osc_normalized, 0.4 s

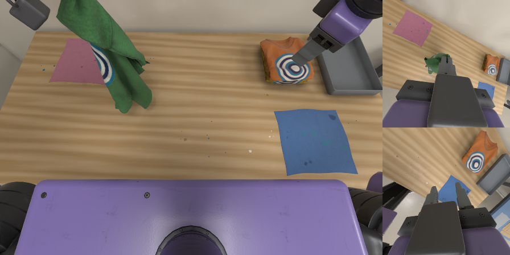R 392 -237 372, 26 0 -97, 73 -65 20, 45. L 437 205 471, 65 0 -76, 18 -97 15, 2. Base. Head 0 68. Camera 107 0 652, 37 0 -93, 0 -100 0

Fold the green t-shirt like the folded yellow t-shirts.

[0.001, -0.002, -0.002, 0.000, 0.000, 0.000, 0.04, 0.022, -0.210, 0.218, 0.089, -0.100, -0.095, 0.94, 0.000, 0.000, 0.000, 0.000, 0.000]
